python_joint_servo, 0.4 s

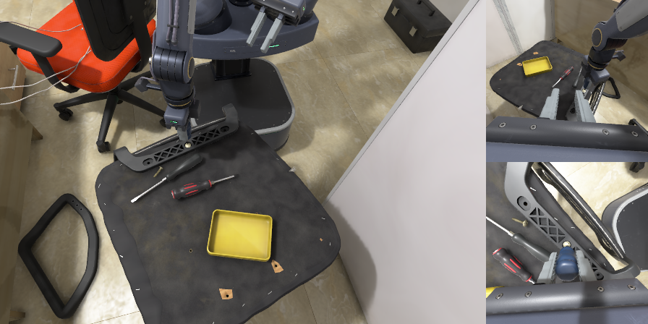R joints -23 45 -44 106 17 36 88, 448 -273 627, 0 0 -100, -92 39 0, 30. L joints -23 19 19 129 49 -13 113, 399 -77 837, 56 -59 -57, -73 -69 0, 26. Torso joints 296. Camera 943 -277 1275, -48 17 -86, 25 97 6
right.servo_j([-0.396, 0.786, -0.775, 1.844, 0.302, 0.625, 1.535])
right.gripper.move(0.030)
left.servo_j([-0.404, 0.331, 0.333, 2.244, 0.863, -0.235, 1.971])
left.gripper.move(0.026)
torso.move(0.296)

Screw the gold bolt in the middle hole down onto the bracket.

right.servo_j([-0.249, 0.709, -0.558, 1.838, 0.010, 0.608, 0.865])
right.gripper.move(0.000)
